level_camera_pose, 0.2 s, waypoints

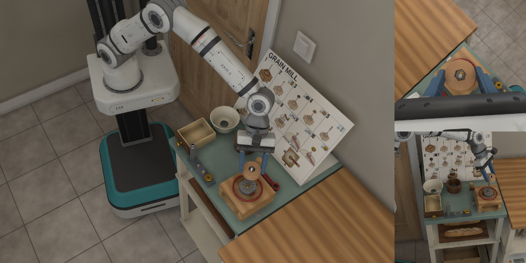R 169 1022 594, -5 88 -46, -100 0 10, 56. Base. Camera 1224, 0 81 58, 100 0 0
R542756398495588454400500510056 B500500500

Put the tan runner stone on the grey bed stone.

R542766399495588454400500510047 B499500500
